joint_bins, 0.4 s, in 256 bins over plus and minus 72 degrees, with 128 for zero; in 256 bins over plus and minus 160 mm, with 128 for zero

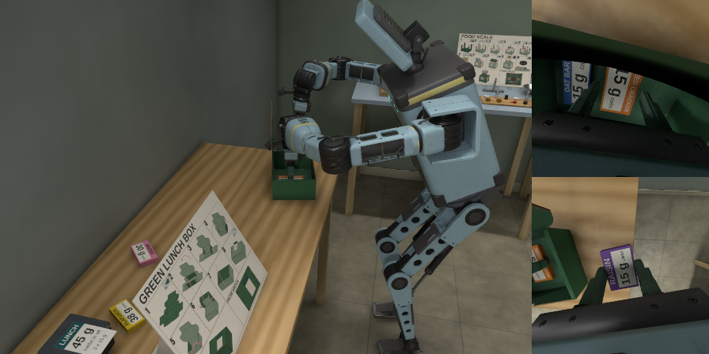R joints 109 49 -80 113 79 -92 61, 500 -223 136, 18 0 -98, 3 -100 1, 45. L joints 105 12 -89 82 80 -88 71, 520 14 38, 0 1 -100, 1 -100 -1, 64. Torso joints 415. Base. Camera 545 1534 904, 4 -87 -50, -100 -4 -2

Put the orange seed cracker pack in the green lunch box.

129 111 127 123 126 126 139 98 142 132 137 135 141 115 123 102 127 128 128 128
